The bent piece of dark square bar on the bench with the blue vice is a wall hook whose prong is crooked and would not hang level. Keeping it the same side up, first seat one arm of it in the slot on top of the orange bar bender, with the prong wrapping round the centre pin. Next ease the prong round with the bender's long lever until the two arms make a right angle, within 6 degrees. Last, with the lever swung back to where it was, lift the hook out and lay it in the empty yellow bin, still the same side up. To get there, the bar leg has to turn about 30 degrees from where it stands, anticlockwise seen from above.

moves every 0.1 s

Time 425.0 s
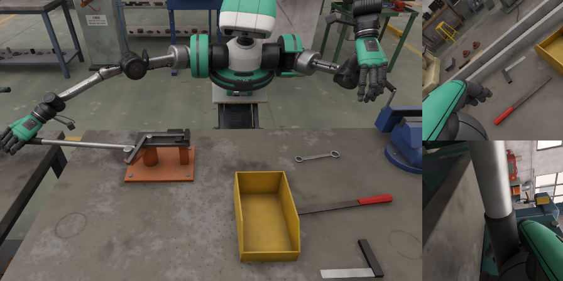C539 R318664437431570484496474404020t516530624i521565625m504565625r488565622l473568609e419615510 L604594426500600500499500600096t515512623i521394624m504394625r487393622l472396602e635614490

hold
Rt500509499
hold
R511499485
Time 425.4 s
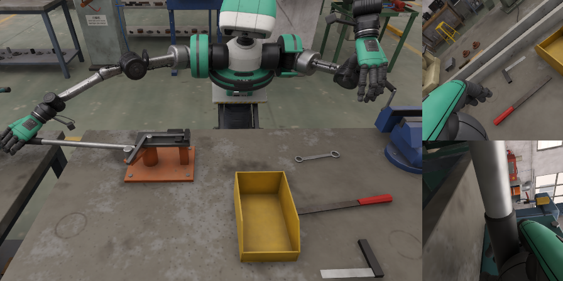C539 R318664437431570484496474404021t515529624i521565625m504565625r488565622l473568609e419615510 L604594426500600500499500600096t515512623i521394624m504394625r487393622l472396602e635614490

Rt500509499
hold
hold
hold
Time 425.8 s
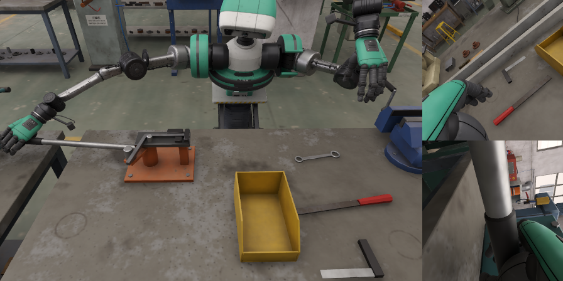C539 R318664437431570484496474404022t515528625i521565625m504565625r488565622l473568609e419615510 L604594426500600500499500600096t515512623i521394624m504394625r487393622l472396602e635614490

hold
hold
R511499485
hold
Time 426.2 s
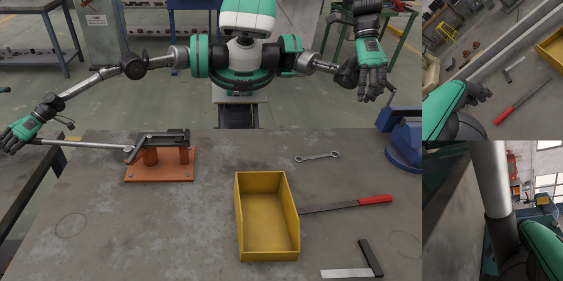C539 R318664437431570484496474404022t515528625i521565625m504565625r488565622l473568609e419615510 L604594426500600500499500600096t515512623i521394624m504394625r487393622l472396602e635614490

hold
hold
hold
hold
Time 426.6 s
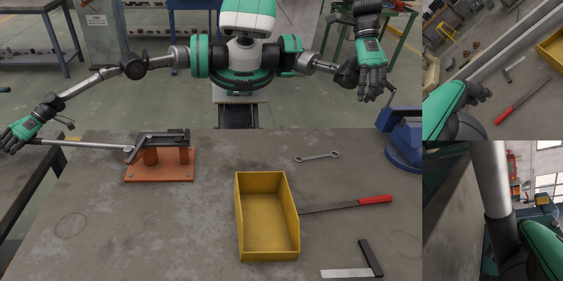C539 R318664437431571484496474404022t515528625i521565625m504565625r488565622l473568609e419615510 L604594426500600500499500600096t515512623i521394624m504394625r487393622l472396602e635614490

hold
Rt501510498
hold
hold
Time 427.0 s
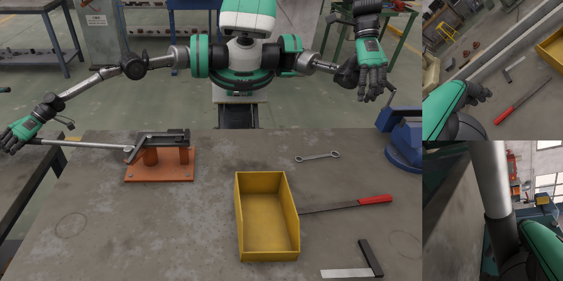C539 R318664436431570484496474404021t515529624i521565625m504565625r488565622l473568609e419615510 L604594426500600500499500600096t515512623i521394624m504394625r487393622l472396602e635614490

R511499485
hold
R512499485
Rt500509499
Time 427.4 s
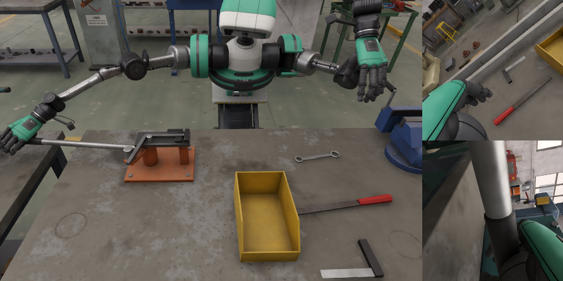C539 R318664436431570484496474404021t516529624i521565625m504565625r488565622l473568609e419615510 L604594426500600500499500600096t515512623i521394624m504394625r487393622l472396602e635614490

hold
hold
hold
Rt501510499
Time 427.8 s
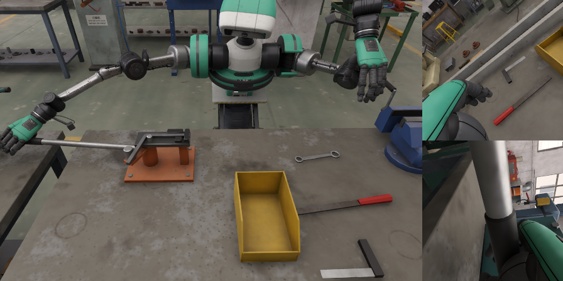C539 R318664436431570484497475403021t515528624i521565625m504565625r488565622l473568609e419615510 L604594426500600500499500600096t515512623i521394624m504394625r487393622l472396602e635614490

hold
Rt501511499
hold
R512499484
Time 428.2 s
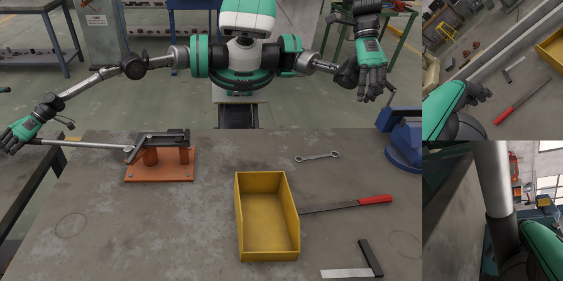C539 R318664436430570484497475403021t515528625i521565625m504565625r488565622l473568609e419615510 L604594426500600500499500600096t515512623i521394624m504394625r487393622l472396602e635614490

hold
hold
hold
hold
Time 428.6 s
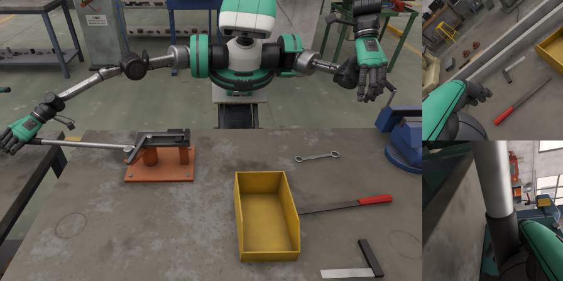C539 R318664436430570484497475403021t515528625i521565625m504565625r488565622l473568609e419615510 L604594426500600500499500600096t515512623i521394624m504394625r487393622l472396602e635614490

hold
Rt501511498
hold
hold
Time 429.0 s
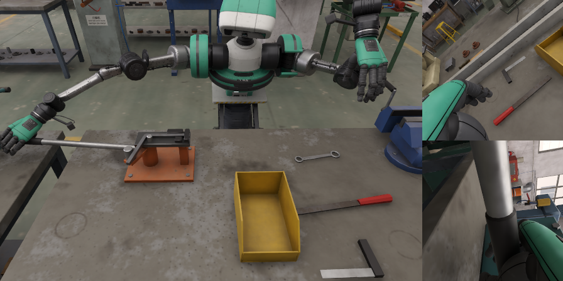C539 R318664436430570484497475403020t515529624i521565625m504565625r488565622l473568609e419615510 L604594426500600500499500600096t515512623i521394624m504394625r487393622l472396602e635614490

hold
R513499484
hold
Rt501509499
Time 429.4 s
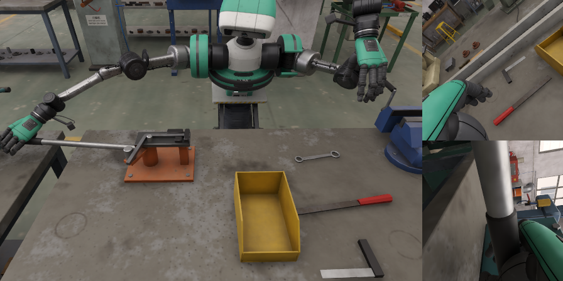C539 R318664436430570484498476403020t515530624i521565625m504565625r488565622l473568609e419615510 L604594426500600500499500600096t515512623i521394624m504394625r487393622l472396602e635614490

L502503495
hold
Rt501509499
hold
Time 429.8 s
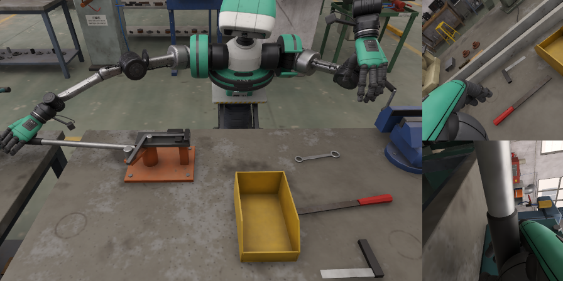C539 R318664436430570485499477403021t515529625i521565625m504565625r488565622l473568609e419615509 L604594426500600500499500600096t515512623i521394624m504394625r487393622l472396602e635614490

hold
hold
R513498484
hold
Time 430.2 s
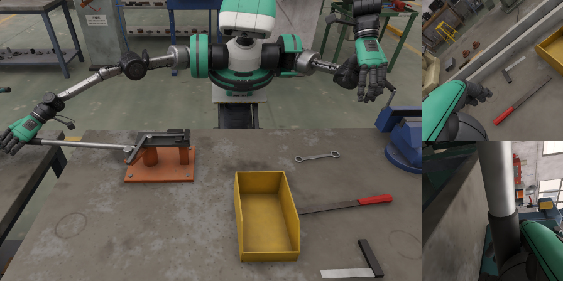C539 R318664436429569485499478402021t515529625i521565625m504565625r488565622l473568609e419614509 L604594426500600500499500600096t515512623i521394624m504394625r487393622l472396602e635614490

hold
hold
hold
hold
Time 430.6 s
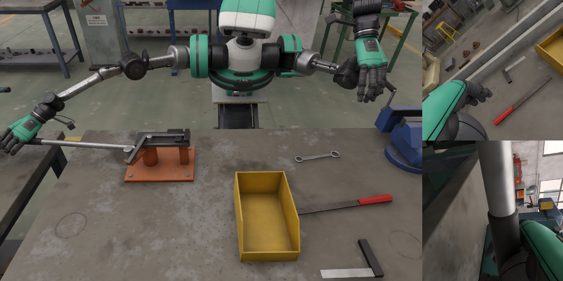C539 R318664436429569485499479402021t515529625i521565625m504565625r488565622l473568609e420614509 L604594426500600500499500600096t515512623i521394624m504394625r487393622l472396602e635614490

R523500481
R532502479505504499500
R531502479
R521502480t503510498
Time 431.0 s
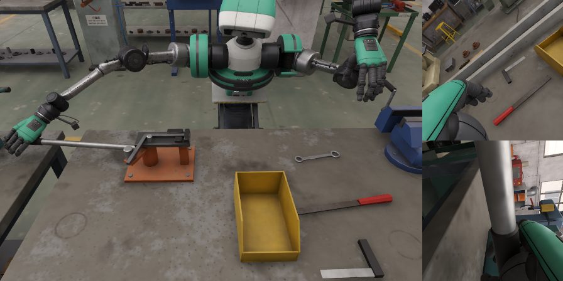C539 R323664436430570485500479402021t513528625i521565625m504565625r488565622l473568609e420607511 L604594427500600499499501600096t515512623i521394624m504394625r487393622l472396602e635614490

Rt504510498
hold
R513501481t505510499
Rt505509499
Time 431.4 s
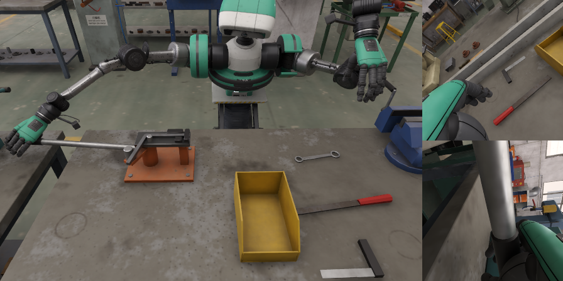C539 R324665435432571485501480402021t513529624i521565625m504565625r488565622l473568609e420606511 L604594426500600500499500600096t515512623i521394624m504394625r487393622l472396602e635614490

Rt506509499
hold
Rt506510499
Rt506510499
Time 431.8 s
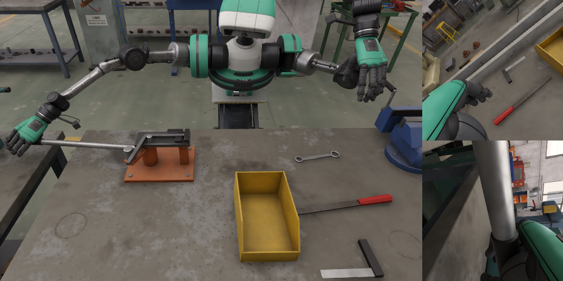C539 R325665435432571485501480402021t514529624i521565625m504565625r488565622l473568609e420606511 L604594427500600500499500600096t515512623i521394624m504394625r487393622l472396602e635614490

hold
Rt506510499
hold
hold
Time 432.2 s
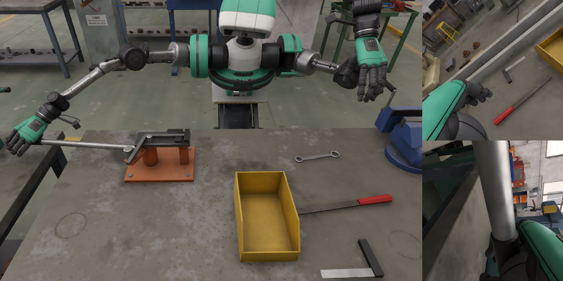C539 R325665435432571485501480402022t515528624i521565625m504565625r488565622l473568609e420606511 L604594427500600499499501600096t515512623i521394624m504394625r487393622l472396602e635614490

hold
R511501481
Rt505511499
hold
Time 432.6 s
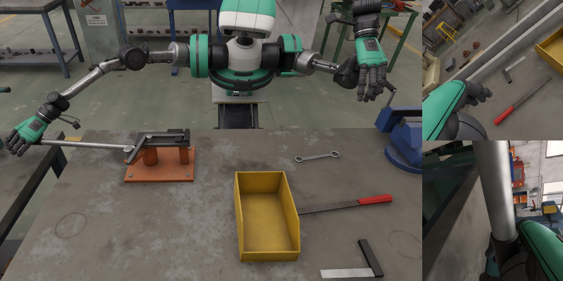C539 R325665435432571485501480402022t515528624i521565625m504565625r488565622l473568609e420606511 L604594427500600499499501600096t515512623i521394624m504394625r487393622l472396602e635614490

R511501481504506502500
hold
Rt505512498
hold
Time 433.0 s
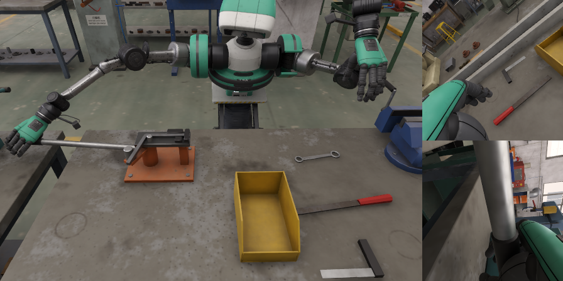C539 R325665435431571485501480402022t515528625i521565625m504565625r488565622l473568609e420606511 L604594427500600499499501600096t515512623i521394624m504394625r487393622l472396602e635614490

hold
hold
hold
hold
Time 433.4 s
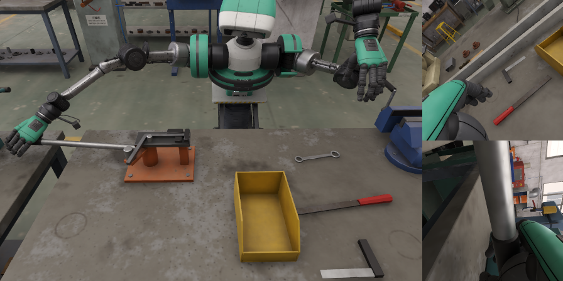C539 R325665435431571485501480402020t515529624i521565625m504565625r488565622l473568609e420606511 L604594427500600499499501600096t515512623i521394624m504394625r487393622l472396602e635614490

hold
hold
R512501481t504510499
hold
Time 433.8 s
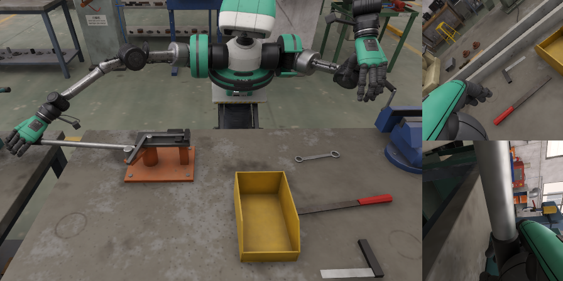C539 R325665435431571485501480402021t515529624i521565625m504565625r488565622l473568609e420606511 L604594427500600499499501600096t515512623i521394624m504394625r487393622l472396602e635614490

hold
hold
hold
hold
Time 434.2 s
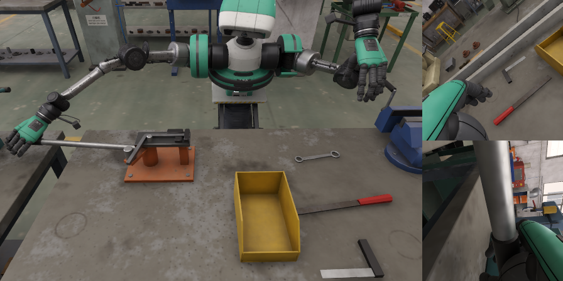C539 R325665435431571485501480402021t515528625i521565625m504565625r488565622l473568609e420606511 L604594427500600499499501600096t515512623i521394624m504394625r487393622l472396602e635614490

hold
hold
Rt504512499
hold
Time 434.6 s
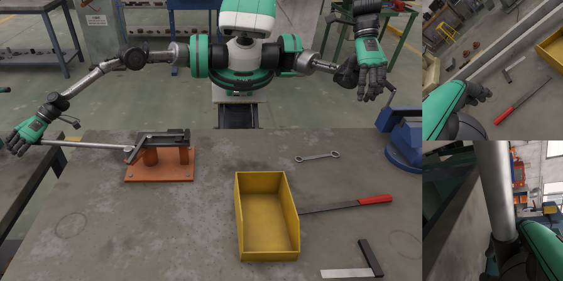C539 R325665435431571485501480402021t515528625i521565625m504565625r488565622l473568609e420606511 L604594427500600499499501600096t515512623i521394624m504394625r487393622l472396602e635614490

hold
R512501480
hold
hold
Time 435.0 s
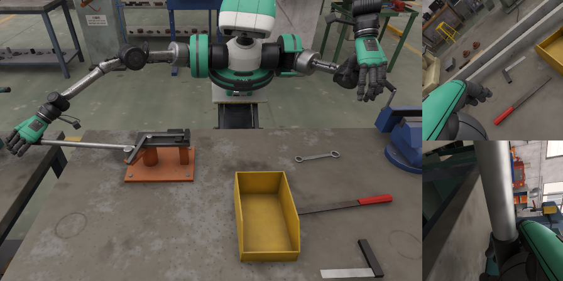C539 R325665435431571485501480402021t515528625i521565625m504565625r488565622l473568609e420606511 L604594427500600499499501600096t515512623i521394624m504394625r487393622l472396602e635614490

hold
Rt504512498
hold
hold
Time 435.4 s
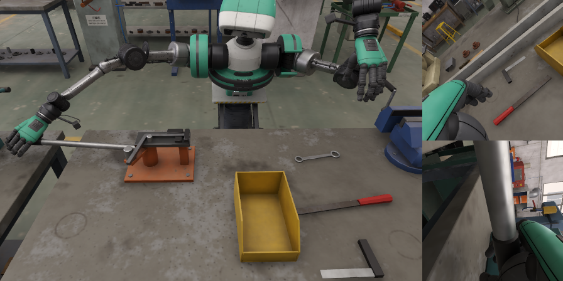C539 R325665435431571485501480402021t515529625i521565625m504565625r488565622l473568609e420606511 L604594427500600499499501600096t515512623i521394624m504394625r487393622l472396602e635614490

hold
hold
Rt504510498
hold
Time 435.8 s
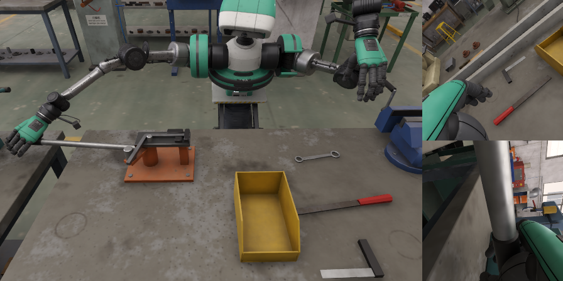C539 R325665435432571485501480402020t515530625i521565625m504565625r488565622l473568609e420606511 L604594427500600499499501600096t515512623i521394624m504394625r487393622l472396602e635614490

hold
R512501480
hold
Rt505509499
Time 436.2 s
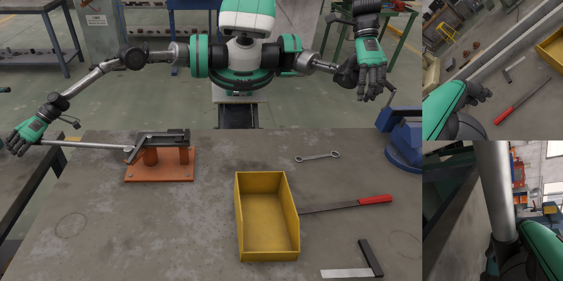C539 R325665435432571485501480402020t515530624i521565625m504565625r488565622l473568609e420606511 L604594427500600499499501600096t515512623i521394624m504394625r487393622l472396602e635614490

hold
hold
hold
R512500480
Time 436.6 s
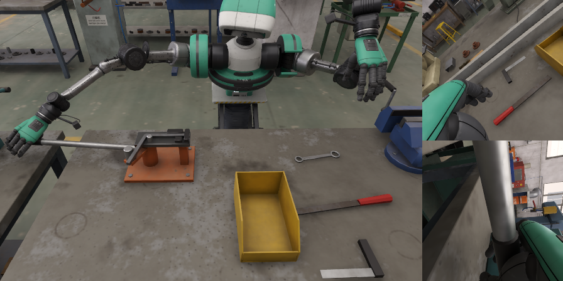C539 R325665435432571485501480402021t515529624i521565625m504565625r488565622l473568609e420606511 L604594427500600499499501600096t515512623i521394624m504394625r487393622l472396602e635614490

Rt504509499
hold
hold
hold
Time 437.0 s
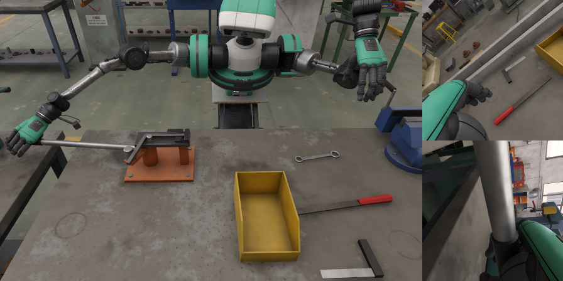C539 R325665435431571484501480402021t515529624i521565625m504565625r488565622l473568609e420606511 L604594427500600499499501600096t515512623i521394624m504394625r487393622l472396602e635614490

hold
hold
hold
R513501480
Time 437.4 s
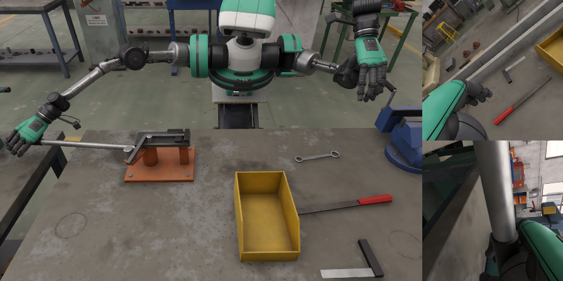C539 R325665435431571484501480402021t515529624i521565625m504565625r488565622l473568609e420606511 L604594427500600499499501600096t515512623i521394624m504394625r487393622l472396602e635614490

hold
hold
hold
Rt504510499
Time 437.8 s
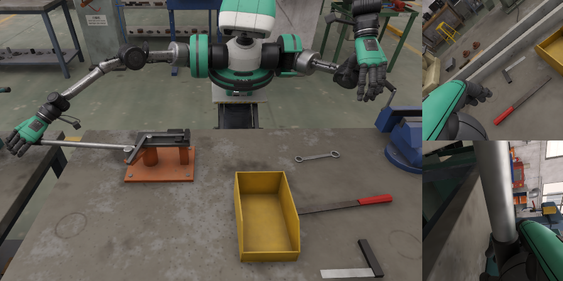C539 R325665435431571484501480402021t515528624i521565625m504565625r488565622l473568609e420606511 L604594427500600499499501600096t515512623i521394624m504394625r487393622l472396602e635614490

hold
hold
hold
hold
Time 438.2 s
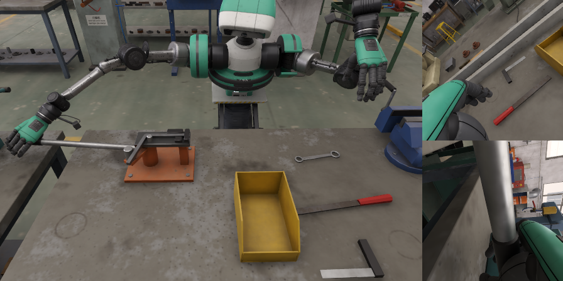C539 R325665435432571484501480402022t515528625i521565625m504565625r488565622l473568609e420606511 L604594427500600499499501600096t515512623i521394624m504394625r487393622l472396602e635614490

hold
Rt504511498
Rt504512498
hold
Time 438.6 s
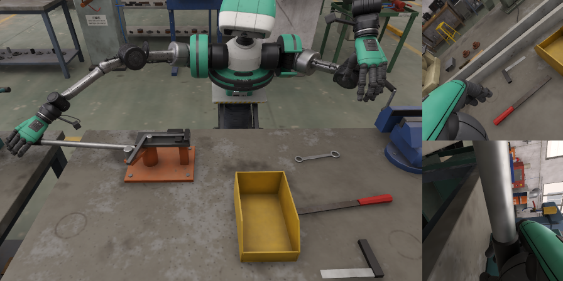C539 R325665435432571484501480402021t515529624i521565625m504565625r488565622l473568609e420606511 L604594427500600499499501600096t515512623i521394624m504394625r487393622l472396602e635614490

hold
R513500480
Rt504510499
hold
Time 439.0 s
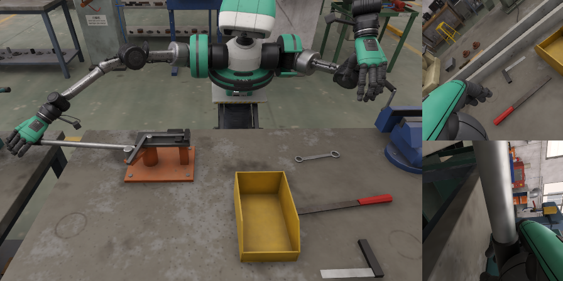C539 R325665435432571485501480402021t515529624i521565625m504565625r488565622l473568609e420605511 L604594427500600499499501600096t515512623i521394624m504394625r487393622l472396602e635614490

hold
hold
hold
hold
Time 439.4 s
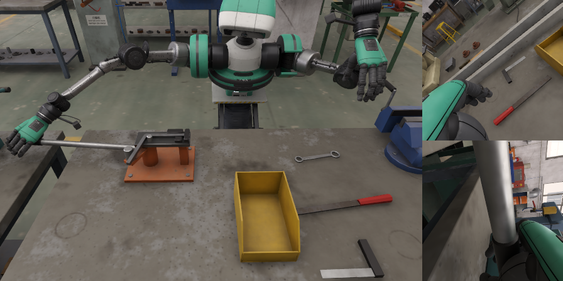C539 R325665435432571485501480402022t515528624i521565625m504565625r488565622l473568609e420605511 L604594427500600499499501600096t515512623i521394624m504394625r487393622l472396602e635614490

hold
Rt505512499
hold
hold
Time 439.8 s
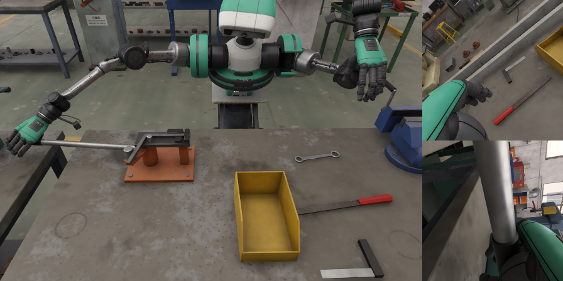C539 R325665435431571484501480402022t515528625i521565625m504565625r488565622l473568609e420605511 L604594427500600499499501600096t515512623i521394624m504394625r487393622l472396602e635614490

R513500479
hold
Rt505513498
hold
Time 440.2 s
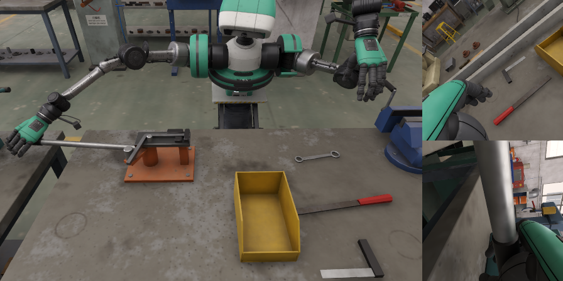C539 R325665435431571484502480402022t515528625i521565625m504565625r488565622l473568609e420605511 L604594427500600499499501600096t515512623i521394624m504394625r487393622l472396602e635614490

hold
hold
Rt504512498
hold
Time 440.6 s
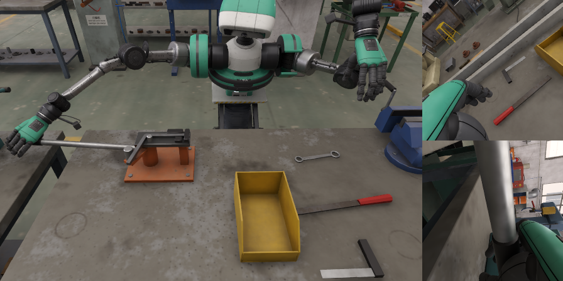C539 R325664435431571484502480402021t515529625i521565625m504565625r488565622l473568609e420605511 L604594427500600499499501600096t515512623i521394624m504394625r487393622l472396602e635614490

hold
hold
hold
hold
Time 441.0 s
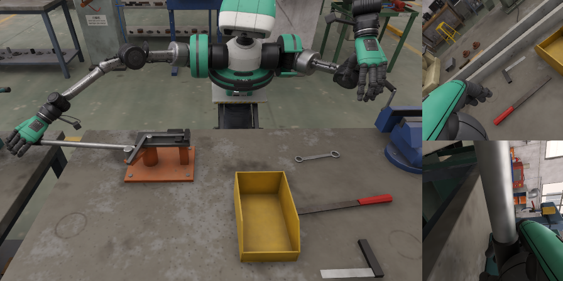C539 R325664435431571484502480402021t516529624i521565625m504565625r488565622l473568609e420606511 L604594427500600499499501600096t515512623i521394624m504394625r487393622l472396602e635614490

R514501480
Rt503511498
hold
hold
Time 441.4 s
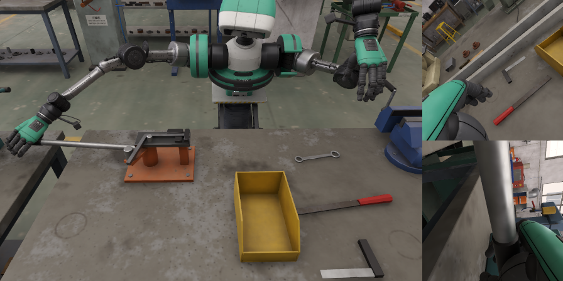C539 R325665435431571484501480402020t515530624i521565625m504565625r488565622l473568609e420605511 L604594427500600499499501600096t515512623i521394624m504394625r487393622l472396602e635614490

hold
hold
R513500480
Rt504510499
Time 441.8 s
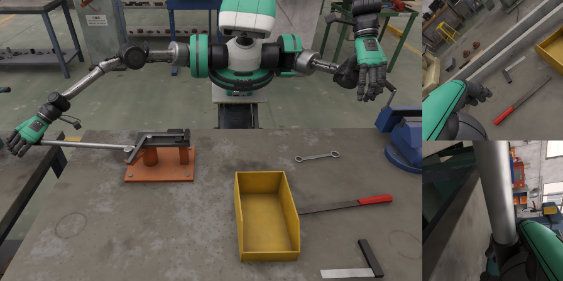C539 R326665435432571485501480402020t514530624i521565625m504565625r488565622l473568609e420605511 L604594427500600499499501600096t515512623i521394624m504394625r487393622l472396602e635614490

hold
hold
hold
Rt505510498
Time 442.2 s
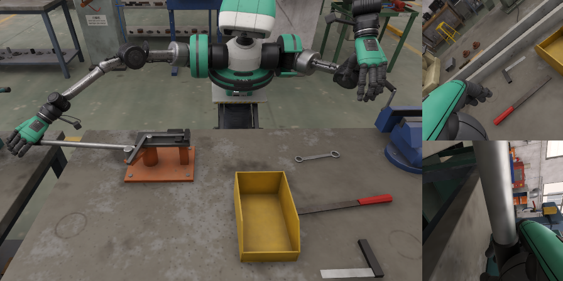C539 R326665435432571485501480402021t514529624i521565625m504565625r488565622l473568609e420605511 L604594427500600499499501600096t515512623i521394624m504394625r487393622l472396602e635614490

R513500480
hold
Rt505510499
hold
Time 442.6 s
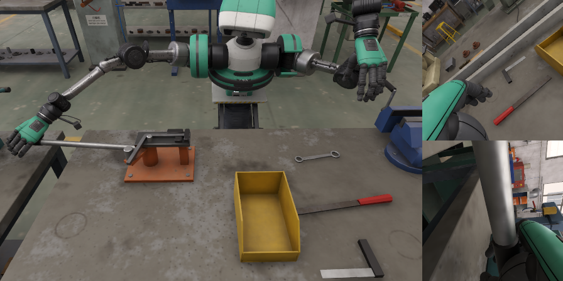C539 R326665434432571484501480402021t515529624i521565625m504565625r488565622l473568609e420605511 L604594427500600499499501600096t515512623i521394624m504394625r487393622l472396602e635614490

hold
hold
hold
hold
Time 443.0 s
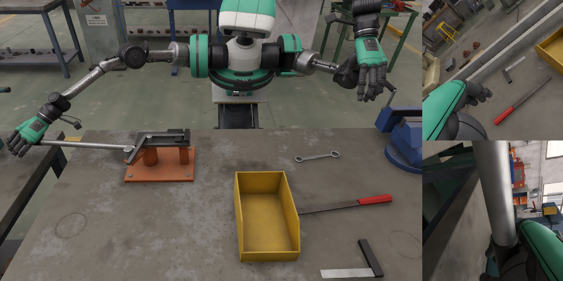C539 R326665434432571484502480402022t515528624i521565625m504565625r488565622l473568609e420605511 L604594427500600499499501600096t515512623i521394624m504394625r487393622l472396602e635614490

Rt505512499
hold
hold
hold
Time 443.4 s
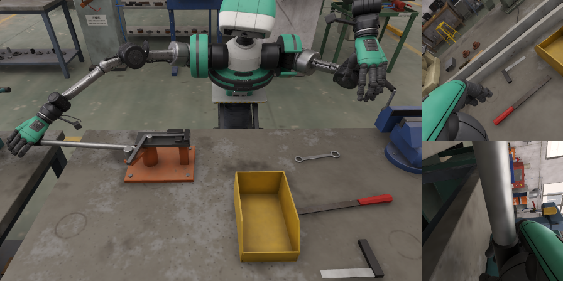C539 R326665434431571484502480402022t515528625i521565625m504565625r488565622l473568609e420605511 L604594427500600499499501600096t515512623i521394624m504394625r487393622l472396602e635614490

hold
Rt505513498
hold
hold
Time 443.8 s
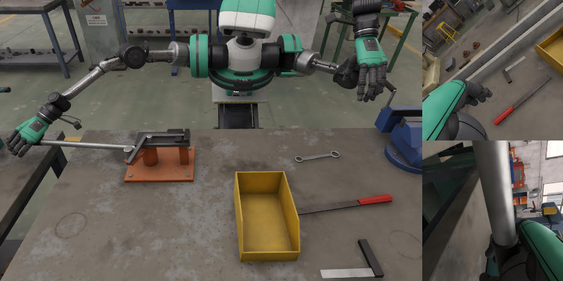C539 R326665434431571485501480402021t515528625i521565625m504565625r488565622l473568609e420605511 L604594427500600499499501600096t515512623i521394624m504394625r487393622l472396602e635614490

hold
hold
R513501481
hold
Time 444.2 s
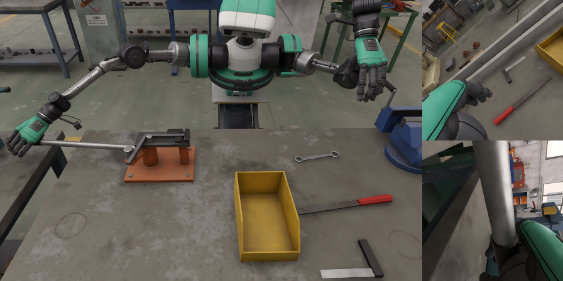C539 R326665434432571485501480402021t515529624i521565625m504565625r488565622l473568609e420604511 L604594427500600499499501600096t515512623i521394624m504394625r487393622l472396602e635614490

hold
hold
hold
R511500481
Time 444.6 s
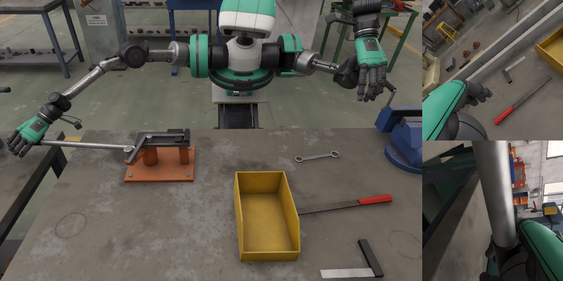C539 R327665434432572485501480402021t515529624i521565625m504565625r488565622l473568609e420604511 L604594427500600499499501600096t515512623i521394624m504394625r487393622l472396602e635614490

Rt504512498
hold
hold
hold
